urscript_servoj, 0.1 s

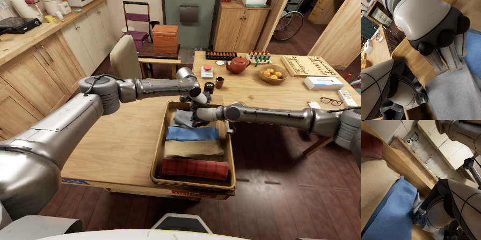R joints 58 50 -80 104 103 -16 -52, 595 -33 33, 19 37 -91, 1 93 37, 0, tips 17 38 134, 19 51 134, 7 49 68, -11 46 60. L joints 71 23 -78 75 77 -55 -29, 697 -35 33, 18 26 -95, 1 96 26, 0, tips 17 -43 135, 18 -58 136, 7 -49 68, -11 -47 61. Torso joints 745. Base. Camera 133 4 638, 63 4 -78, 7 -100 0
servoj([1.0108, 0.8653, -1.3930, 1.8172, 1.8063, -0.2856, -0.8995]) # right
rq_move(255) # right
set_thumb([0.017, 0.038, 0.134]) # right
set_index([0.019, 0.051, 0.134]) # right
set_middle([0.007, 0.049, 0.068]) # right
set_ring([-0.011, 0.046, 0.060]) # right
servoj([1.2435, 0.3938, -1.3674, 1.3110, 1.3509, -0.9552, -0.5059]) # left
rq_move(255) # left
set_thumb([0.017, -0.043, 0.135]) # left
set_index([0.018, -0.058, 0.136]) # left
set_middle([0.007, -0.049, 0.068]) # left
set_ring([-0.011, -0.047, 0.061]) # left
set_torso([0.745])
set_base([0.000, 0.000, 0.0000])

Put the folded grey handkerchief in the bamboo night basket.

set_thumb([0.018, 0.054, 0.128]) # right
set_index([0.021, 0.042, 0.129]) # right
set_middle([0.007, 0.048, 0.074]) # right
set_ring([-0.011, 0.044, 0.065]) # right
rq_move(254) # left
set_thumb([0.018, -0.057, 0.128]) # left
set_index([0.020, -0.043, 0.129]) # left
set_middle([0.007, -0.048, 0.074]) # left
set_ring([-0.011, -0.045, 0.066]) # left
set_base([0.000, 0.000, 0.0001])
